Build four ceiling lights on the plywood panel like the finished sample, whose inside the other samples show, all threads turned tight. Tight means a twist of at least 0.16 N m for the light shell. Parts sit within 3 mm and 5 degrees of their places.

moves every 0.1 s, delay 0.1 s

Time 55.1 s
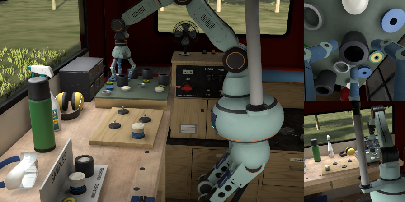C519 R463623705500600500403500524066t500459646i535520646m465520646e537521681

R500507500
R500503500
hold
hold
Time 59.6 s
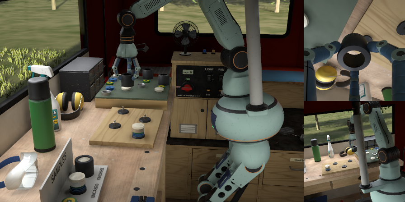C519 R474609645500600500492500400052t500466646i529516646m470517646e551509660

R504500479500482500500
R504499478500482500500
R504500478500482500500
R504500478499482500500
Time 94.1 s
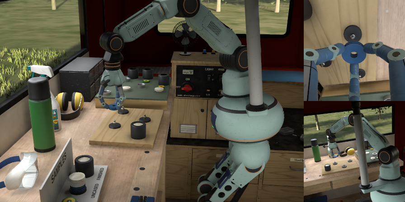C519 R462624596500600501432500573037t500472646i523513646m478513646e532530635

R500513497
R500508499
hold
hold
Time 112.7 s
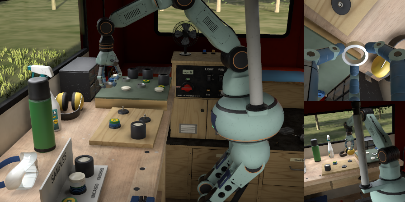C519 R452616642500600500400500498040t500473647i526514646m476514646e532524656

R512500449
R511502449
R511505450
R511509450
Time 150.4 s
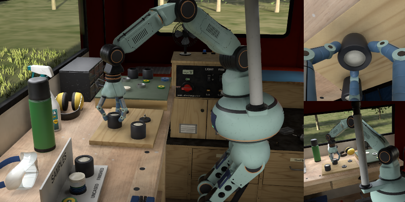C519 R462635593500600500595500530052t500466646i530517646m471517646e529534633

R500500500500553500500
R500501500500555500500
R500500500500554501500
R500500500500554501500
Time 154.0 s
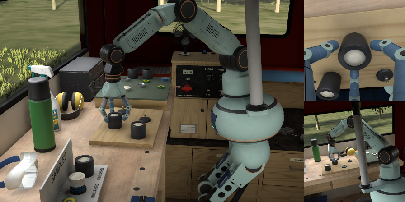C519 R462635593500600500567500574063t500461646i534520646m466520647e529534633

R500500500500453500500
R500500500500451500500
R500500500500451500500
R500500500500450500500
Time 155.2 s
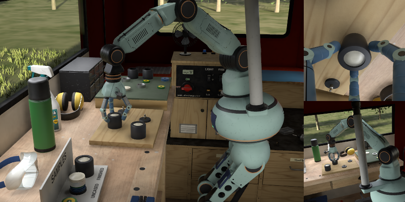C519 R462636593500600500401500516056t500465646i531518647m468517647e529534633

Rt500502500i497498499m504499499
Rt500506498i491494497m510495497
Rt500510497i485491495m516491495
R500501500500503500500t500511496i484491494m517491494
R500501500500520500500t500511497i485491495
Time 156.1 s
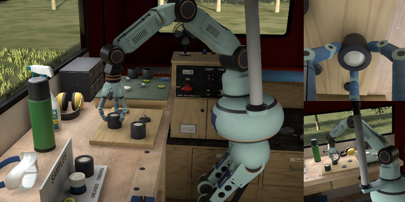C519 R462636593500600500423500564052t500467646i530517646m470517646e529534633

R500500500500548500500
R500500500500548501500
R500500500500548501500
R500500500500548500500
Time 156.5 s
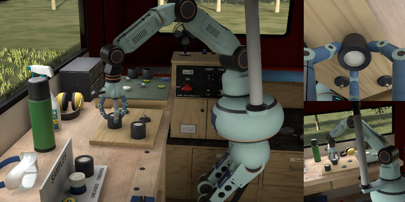C519 R462636593500600500486500599052t500466646i530517646m470517646e529534633

R500500500500544500500i483494495m514490495
R500500500500528500500
R500500500500510500500i481496495
Ri480497495m511488496
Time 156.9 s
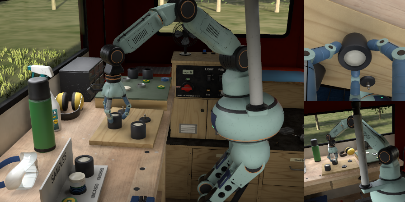C519 R462636593500600500536500593052t500466646i532515646m473519646e529534633

Rm510487496
Rt500508498i485498496m508491497
Rt500503499i495499499m503497499
Rt500499500i501500500m499501500
Rt500497500i503501500m497501500
Rt500496500i503502500m496502500
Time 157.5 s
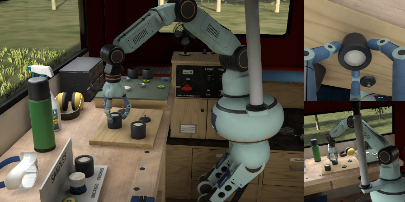C519 R462636593500600500536500593055t500465646i533515647m472520646e529534633

hold
Rt500498500i501502500m497501500
Rt500499500i500502500m498500500
R500499499t500499500i499502500m498499500
R500494500i499502500m498499500
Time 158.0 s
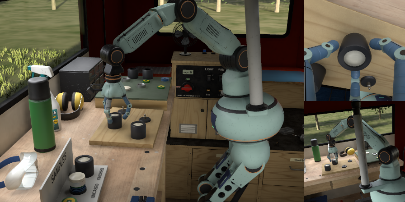C519 R462636593500600500536500593063t500461646i536518647m467521646e529534633

R500488501t500504500i495499500m503496500
R501479503
R504472508t500504500i495498500
R509471522i496498499m503498499
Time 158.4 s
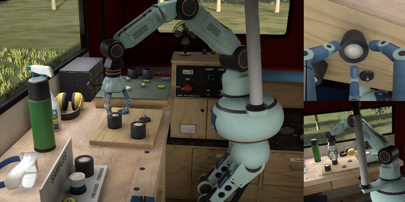C519 R463629594500600500536500593056t500464646i531518647m469518646e530532634

R515476537t500506499i491495498m508495498
R518483546t500499500i499500500m500500501
R519488549t500500501i502501501m499501501
R520491551t500498501
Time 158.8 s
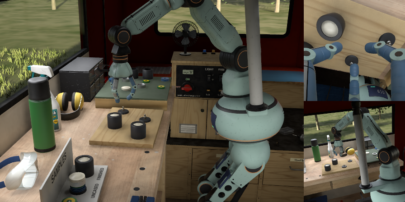C519 R468620608500600499537501593046t500468646i526515646m474515645e539520643

R521493551
R521495551
R520497551
R520498552
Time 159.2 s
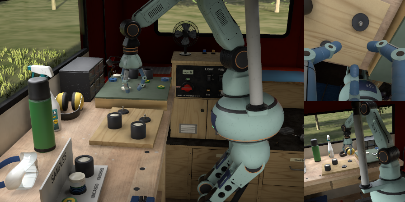C519 R479617633499600499537501593052t500466647i529517647m471517647e549511655

R520498552
R521499552
R521500552
R521500552
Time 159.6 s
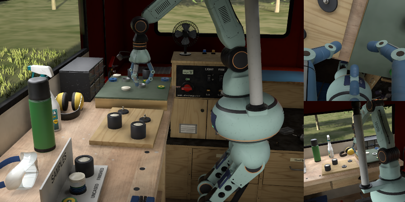C519 R487616653500600499537501593052t500466647i529517647m471517647e559505663

R520500551
R520500552
R520501552501500499500
R521502552
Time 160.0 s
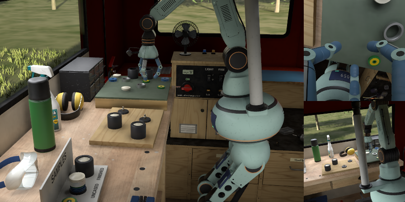C519 R498616678499600499537501593052t500466647i529517647m471517647e566502668

R521502551
R520503552
R520504552
R520506552
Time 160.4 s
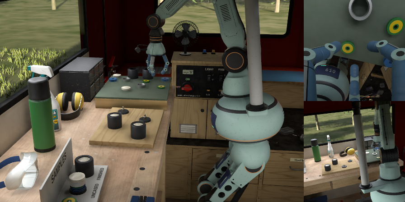C519 R506617697500600499537501593052t500466647i529517647m471517647e570501672

R520507551
R519510549
R516513543
R511516530
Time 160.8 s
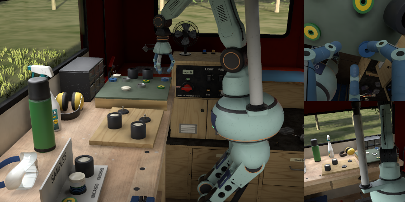C519 R516621721500600499537501593052t500466647i529517647m471517647e568503678

R506516518
R502513508
R501509502
R500505500
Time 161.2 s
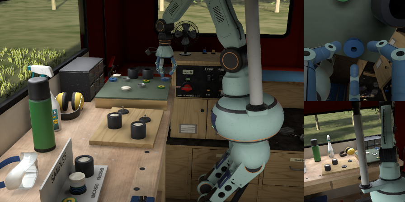C519 R519627728500600500537500593052t500466647i529517647m471517647e564505683

hold
R500500500
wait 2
R500503500
R501506500
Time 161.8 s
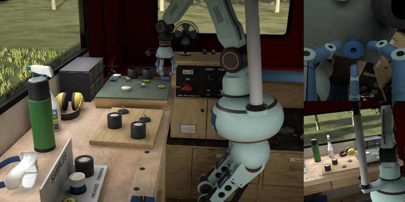C519 R519628728500600500537500593052t500466647i529517647m471517647e564505684

R501510500
R501512500
R500509500
R500506500
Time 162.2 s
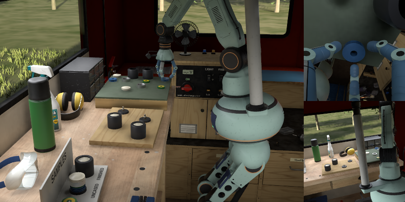C519 R519632728500600500537500593052t500466647i529517647m471517647e562506685

hold
hold
Rt500505500i495498500m504497500
hold
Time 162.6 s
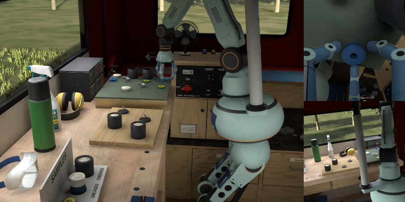C519 R519633728500600500537500593052t500466647i529517647m471517647e561507686

Rt500505500i495497500m504497500
Rt500505500i495497500m504498500
Rt500505500i495497500m504498500
Rt500501500i495497500m502499500
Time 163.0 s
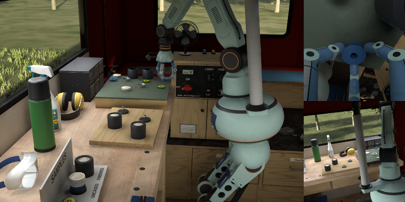C519 R519633728500600500537500593040t500472647i524514647m475514647e561507686

Rt500503499i497498499m503498499
Rt500506498i493496497m508495497
Rt500510496i489493495m512493495
hold
R500500500
R500495500i489494495
R499488499
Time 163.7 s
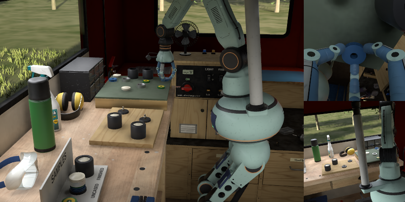C519 R519633728500600500537500593037t500474646i523513647m477514646e561507686

R498480492
R496474483
R493474469500499500500
R491479457
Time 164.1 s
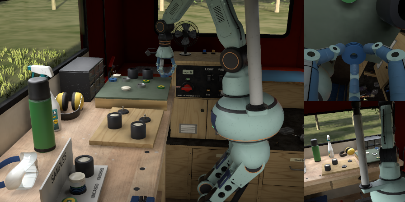C519 R518625724500600500537500593037t500474646i522513646m477514646e566504681

R489485450
R488489448499499500500
R489492448
R489495447499499500500
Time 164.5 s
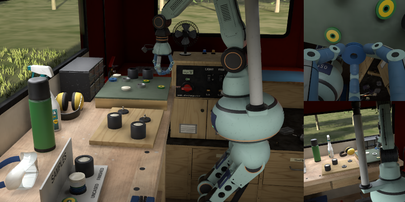C519 R513618704500600501535499594037t500474646i522513646m477514646e573501672

R488497446499499500500
R488498447499499500500
R488498447499499500500
R488499446i490493496m510492495
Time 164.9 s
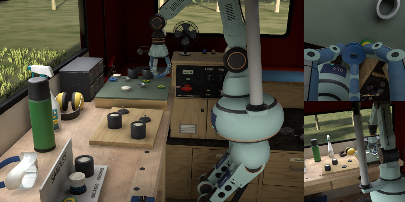C519 R508616681500600501534499594037t500474646i522513646m477514646e575500668

R488500446499499500500
R487501446
R487502446499499501500
R488503446498499501500
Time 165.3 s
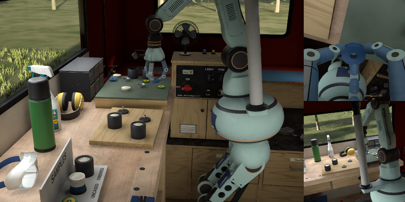C519 R503616658501600501533499595037t500473647i522513646m477513646e571501665

R488504446498499500500
R488506447499499500500
R488508447499498500500
R489511448
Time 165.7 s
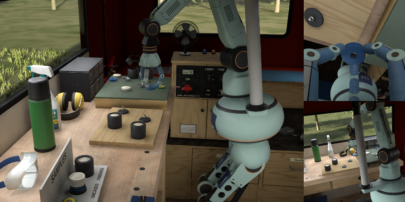C519 R498617635500600501531499595037t500473647i522513646m477513646e563504659

R489515451
R490518457499499501500
R493520470
R496520483
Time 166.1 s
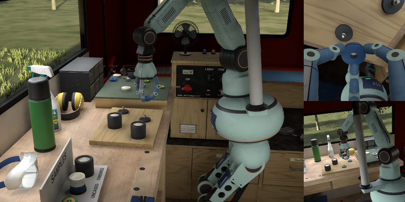C519 R493623614500600501529499596037t500473647i522513646m477513646e553509649

R498516493
R500510498
R501505500
hold
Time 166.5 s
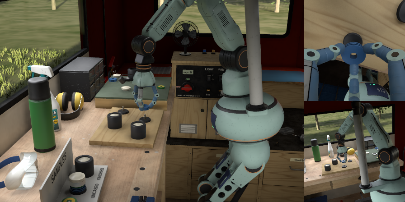C519 R492630610500600500529500596037t500473647i522513646m477513646e549513645

hold
hold
R500503499
R501506499
R502509499
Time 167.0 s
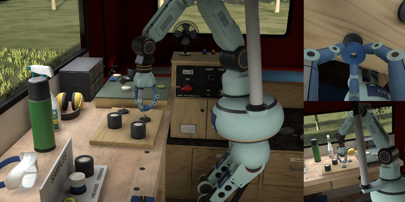C519 R492631609500600500529500596037t500473647i522513646m477513646e548513645

R502511500
R501511500
R500509500i491493496m510493496
R500508500
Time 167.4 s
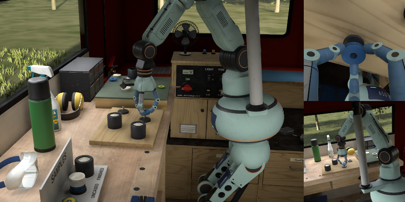C519 R493635609500600500529500596037t500473647i522513646m477513646e547514644

R500508500
R500508500
R500508500
R500507500
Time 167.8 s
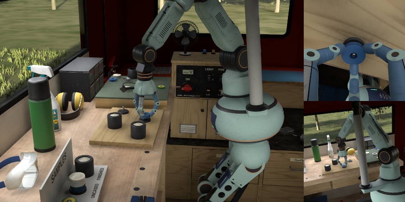C519 R493639609500600500529500596037t500473647i522512646m477513646e545516643

R500505500
R500503500
hold
hold
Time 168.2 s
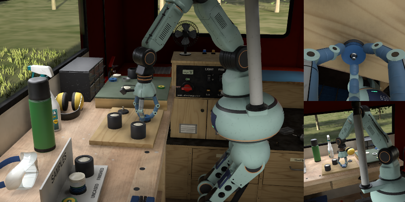C519 R493641609500600500529500596038t500473646i523513646m477513646e544517643

Rt500505498i495496498m505496498
Rt500500501i499500500m501500500
Rt500498500i502501500m498501500
Rt500496500i504502500m496502500
Rt500494499i506504500m494503500
Ri506503500
Ri503502500m497502500
